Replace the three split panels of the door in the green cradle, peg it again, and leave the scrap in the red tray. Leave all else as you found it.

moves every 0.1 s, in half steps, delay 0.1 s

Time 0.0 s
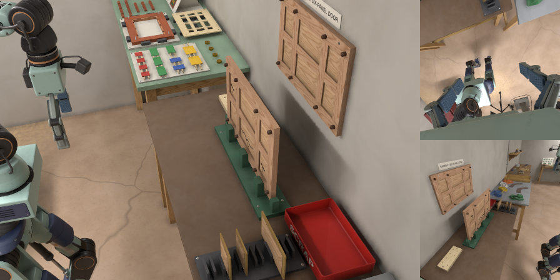C538 R405654464500600500521500402138e321604481

hold
B503501500
B512503500
B525505500
B537508500
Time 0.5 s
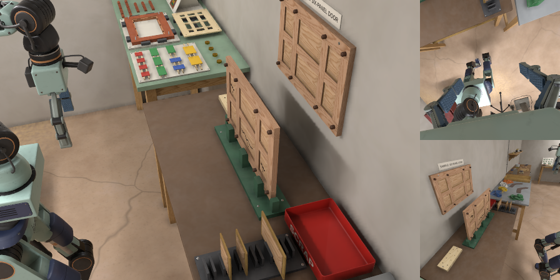C538 R407654466501600500521500402138e323604482

B547511500
B553512500
B560513500
B562514500
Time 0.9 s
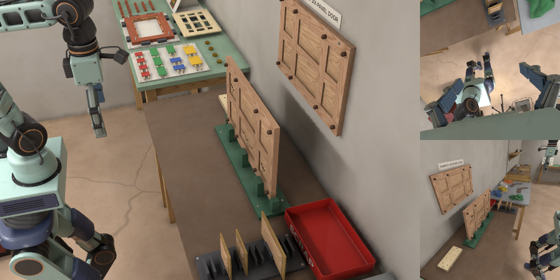C538 R427654475501600500521499402138e340604490

B562514501
B558513501
B553512500
B546510500
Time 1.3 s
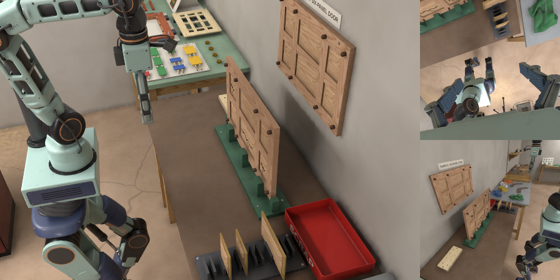C538 R453654486500600499521499402138e366604501

B537508500
B525506500
B514503500
hold
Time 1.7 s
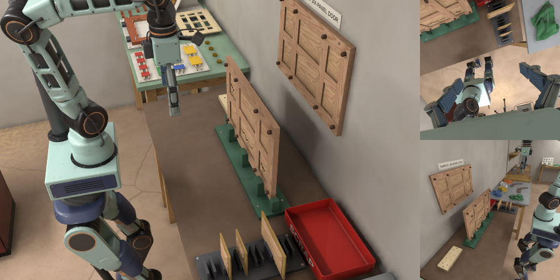C538 R466654493500600499521499402138e381604509

hold
hold
hold
hold
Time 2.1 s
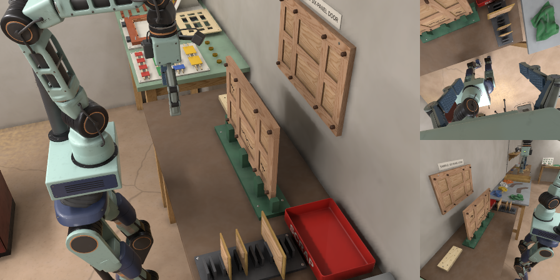C538 R466654492500600500521499402138e382604509

hold
hold
R509486505
R520476511500500500460
R542484527500500500460
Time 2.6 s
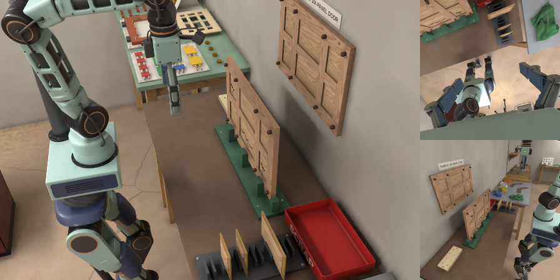C538 R467653493501600500521500402138e383604510

R564500539500500500460
R578526546500498500460
R580552545500498497460
R571568540501498496460
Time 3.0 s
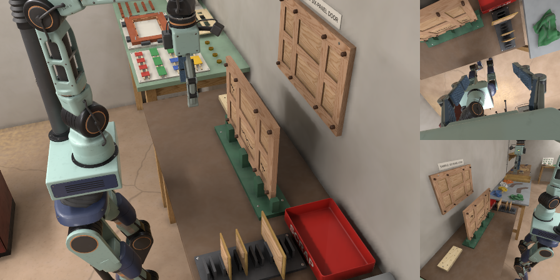C538 R479653500500600500522500402106e396601521

R565576535501498496460
R563582534501496496460
R560584531501496496463
R556586530
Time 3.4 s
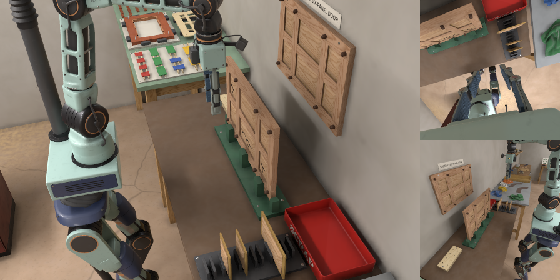C538 R494669508502600500524500403048e409602535

R556586530501498496500e556520549
R557588529
R557588529500498497500
R559582525500498497500
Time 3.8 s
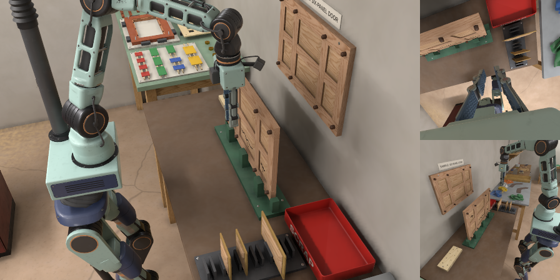C538 R506687515503600501525500403026e423607546

R559572525
R550554521
R537532512
R519514505
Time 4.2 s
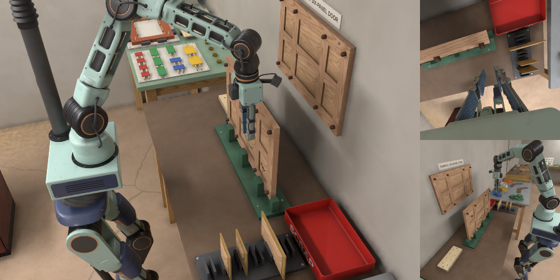C538 R519703520503600501526500404026e437614552

hold
R500500500501500498500
hold
hold
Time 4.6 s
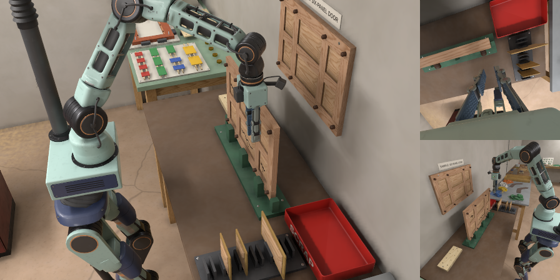C538 R521704520504600501526500404026e439615553

R510500503
R524498509
R538500513501498498500e528522510
R544500516
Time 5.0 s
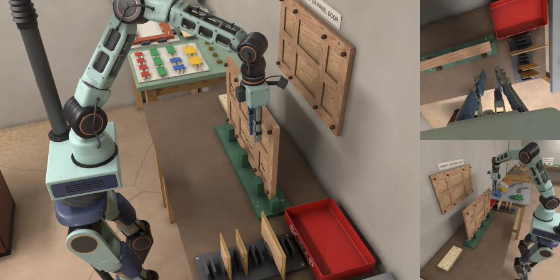C538 R524704521504600501526500404026e441617553

R537500512
R523500506
R510500503
hold
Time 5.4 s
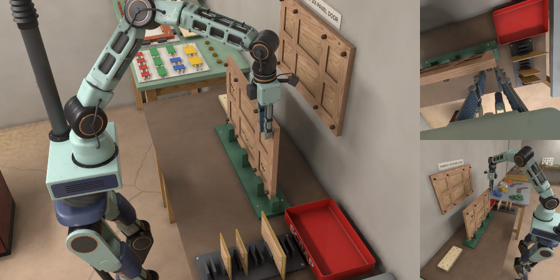C538 R531704524505600502527501404026e447621554

hold
R500500500500500500474
hold
hold
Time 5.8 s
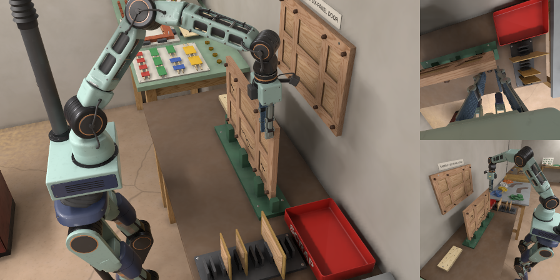C538 R531704524505600502527501404023e447621554

hold
hold
hold
hold
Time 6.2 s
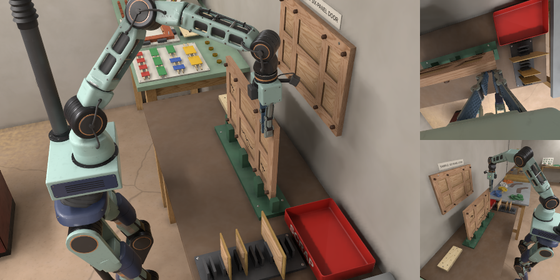C538 R532704524505600502527501404012e447621554

hold
R491500498501500496500
R481500495502500491500
R472502493503500490500
R472502493504500493500
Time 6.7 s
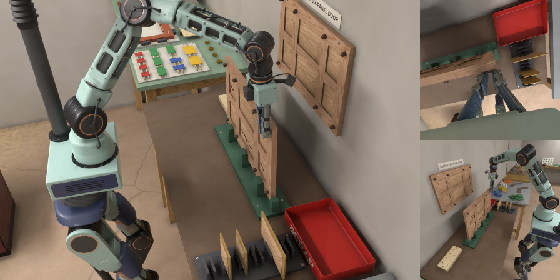C538 R529705523509600503527500404012e444619554

R472502493501500496500
R472502493
R469502490
R471502491
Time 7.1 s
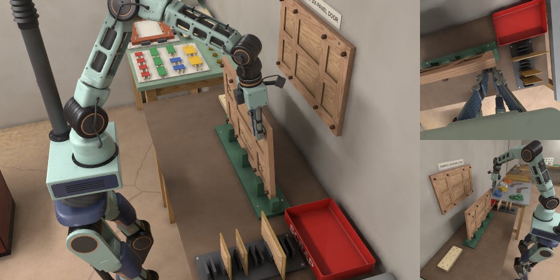C538 R524705522513599504527500404012e436614552

hold
hold
hold
R481502495
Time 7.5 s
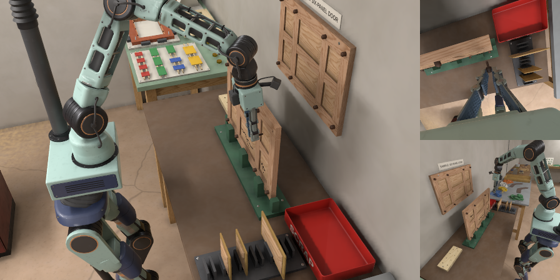C538 R521705521512599504527500404012e434613551

R462506489
R443528487
R436556489e472486493
R448582494500500503500
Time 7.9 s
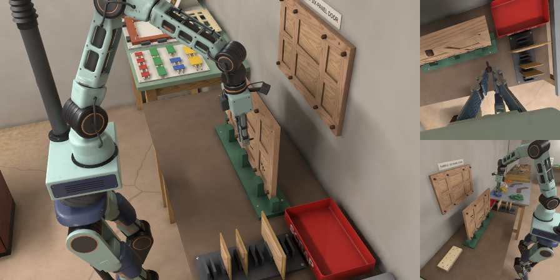C538 R512710519513599504527500404012e429610549

R463598501499500504500
R483606504498500506500
R495608509
R504608511497500503500e566544523
